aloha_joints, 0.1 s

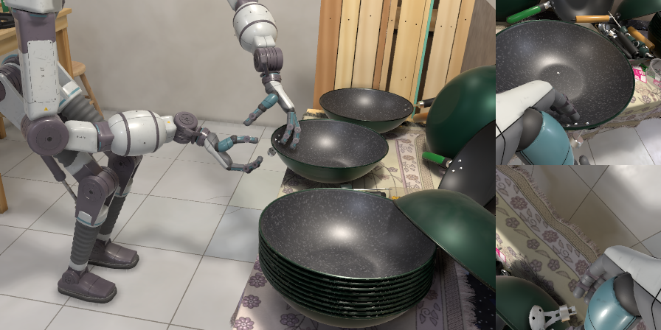R joints 23 6 -44 94 -65 -45 -118, 596 62 585, 96 16 24, 27 -17 -95, 46, tips 22 25 153, 30 91 154, 6 91 154. L joints 94 51 -101 104 66 -27 72, 633 81 651, -33 -60 -73, -93 9 35, 119, tips 20 14 152, 30 -118 154, 5 -151 151. Torso joints 394. Base. Camera 923 -1478 1347, -20 87 -46, 97 23 2
[1.641, 0.898, -1.759, 1.809, 1.154, -0.468, 1.262, 1.00, 0.020, 0.014, 0.152, 0.030, -0.118, 0.154, 0.005, -0.151, 0.151, 0.395, 0.112, -0.773, 1.645, -1.133, -0.780, -2.056, 0.39, 0.022, 0.025, 0.153, 0.030, 0.091, 0.154, 0.006, 0.091, 0.154, 0.394, 0.000, 0.000, 0.000]

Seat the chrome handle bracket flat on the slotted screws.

[1.641, 0.898, -1.759, 1.809, 1.154, -0.468, 1.262, 1.00, 0.020, 0.014, 0.151, 0.030, -0.117, 0.154, 0.005, -0.151, 0.150, 0.452, 0.091, -0.837, 1.533, -1.308, -0.915, -1.925, 0.39, 0.022, 0.025, 0.153, 0.029, 0.090, 0.155, 0.006, 0.091, 0.154, 0.394, 0.000, 0.000, 0.000]
